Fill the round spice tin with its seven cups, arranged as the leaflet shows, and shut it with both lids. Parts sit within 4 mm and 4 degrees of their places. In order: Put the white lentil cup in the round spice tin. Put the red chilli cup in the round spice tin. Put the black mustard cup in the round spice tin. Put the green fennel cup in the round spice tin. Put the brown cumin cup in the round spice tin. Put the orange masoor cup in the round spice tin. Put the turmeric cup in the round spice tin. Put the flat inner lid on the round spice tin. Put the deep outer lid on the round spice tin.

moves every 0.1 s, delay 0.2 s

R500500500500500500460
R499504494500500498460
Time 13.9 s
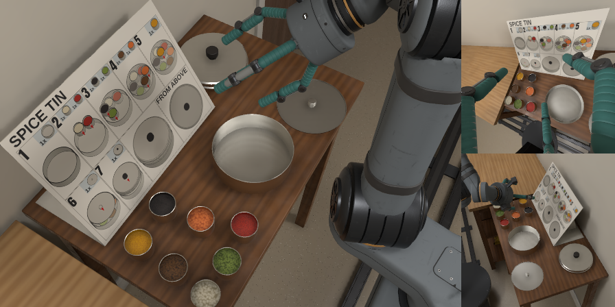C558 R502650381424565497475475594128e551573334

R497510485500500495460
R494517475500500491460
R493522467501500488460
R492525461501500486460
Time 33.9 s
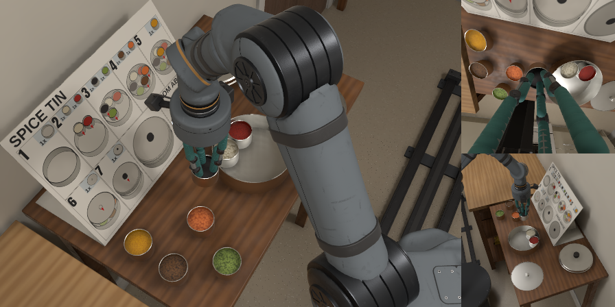C558 R491699369499600500463500593031e515587332

R524507511
R513508505
R505505503
R501502501
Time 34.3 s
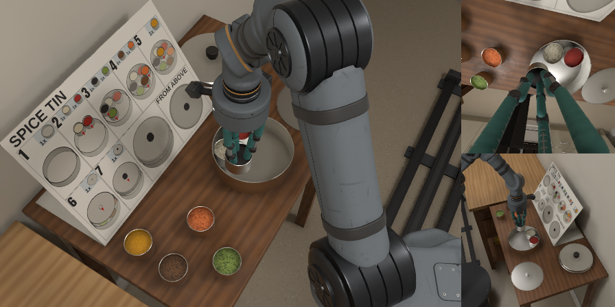C558 R506701377500600500463500593031e523587339

hold
hold
hold
R500507500
R500514500
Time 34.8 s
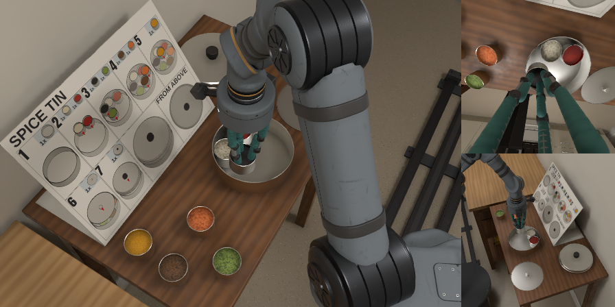C558 R507703378500600500463500593031e523587340

R499518500
R498518500
R497518500
R497518500
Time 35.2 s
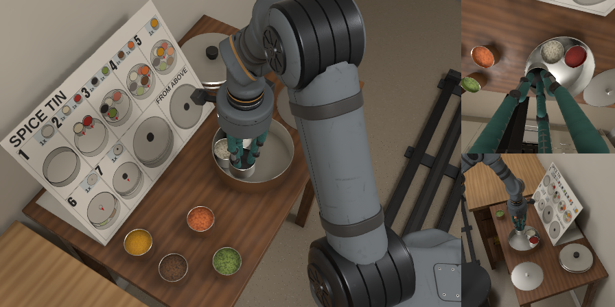C558 R507708378500600500464500593031e522590342

R498515500
R499510500
R499504500
R500501500
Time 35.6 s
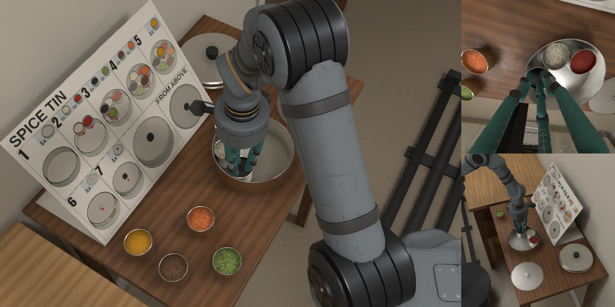C558 R506716377500600500463500593031e519595346

hold
hold
R500500500500500500490
R500500500500500500490
R500500500500500500490
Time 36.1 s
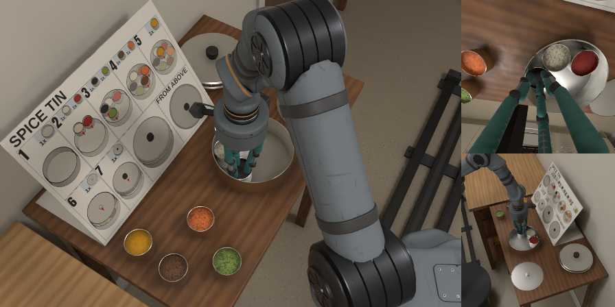C558 R505717378500600500463500593031e519596346

R500500500500500500490
R500500500500500500490
hold
hold
